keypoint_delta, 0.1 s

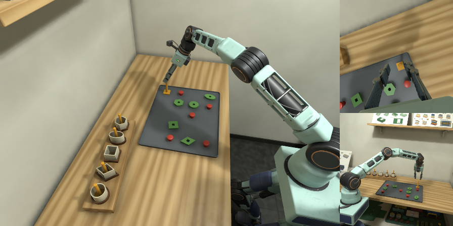R -5 656 927, -42 90 11, 27 1 96, 46. Base. Camera 1606, 1 71 70, 100 -1 0

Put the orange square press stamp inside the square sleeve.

R504504508499500502500499502 B500500500
